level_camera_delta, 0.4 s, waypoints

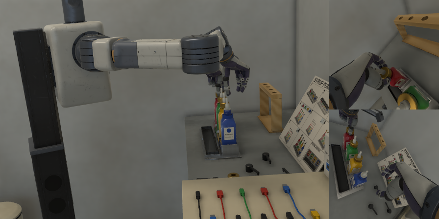R 229 314 1364, 0 100 0, 76 0 65, 49, tips 15 15 124, 24 79 125, 6 79 125, -10 40 66, -21 39 59. L 218 401 1699, 0 100 1, -32 1 -95, 31, tips 16 -26 124, 23 -71 125, 5 -71 124, -10 -40 62, -21 -40 56. Base. Camera 587, -2 26 97, 100 9 0

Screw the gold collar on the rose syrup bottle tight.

R500500500500500500499t500500500i500500500m500501500r500500500l500500499 L500500500499600501485t500476493i499515497m501515495r500500496l500500497 B500500500
